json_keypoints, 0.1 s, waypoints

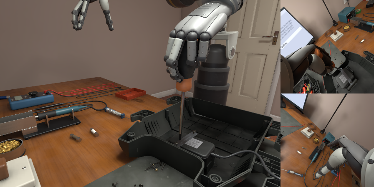R 594 -68 282, 0 0 -100, 100 0 0, 81, tips 13 -10 103, 18 89 104, 3 90 105, -11 90 102, -24 88 86. L 584 241 195, -9 -12 -99, -99 6 8, 20, tips 12 -24 104, 20 -55 105, 6 -57 104, -9 -36 47, -18 -35 43. Camera 836 427 254, -61 -73 -30, -77 63 1
{"right": {"points": [593.4, -68.3, 401.5, 543.3, -68.2, 281.4, 643.9, -68.3, 281.6], "thumb": [12.5, -10.3, 103.3], "index": [17.8, 89.0, 104.3], "middle": [3.3, 89.6, 105.3], "ring": [-10.6, 89.9, 102.2], "little": [-23.7, 87.8, 85.8]}, "left": {"points": [593.9, 255.0, 313.4, 564.0, 242.4, 196.2, 603.3, 239.9, 193.1], "thumb": [12.2, -23.6, 104.0], "index": [20.1, -54.7, 104.7], "middle": [5.6, -56.9, 104.4], "ring": [-8.8, -35.9, 46.7], "little": [-18.4, -35.3, 43.1]}}

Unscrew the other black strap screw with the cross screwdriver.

{"right": {"points": [593.7, -68.5, 399.2, 543.3, -68.4, 279.2, 643.9, -68.5, 279.2]}, "left": {"points": [597.1, 249.0, 312.0, 570.8, 247.9, 194.3, 591.7, 234.8, 192.3], "thumb": [13.6, -43.5, 97.1], "index": [18.9, -47.7, 102.0], "middle": [5.0, -48.9, 100.9], "ring": [-9.0, -36.1, 46.4], "little": [-17.8, -34.4, 43.0]}}
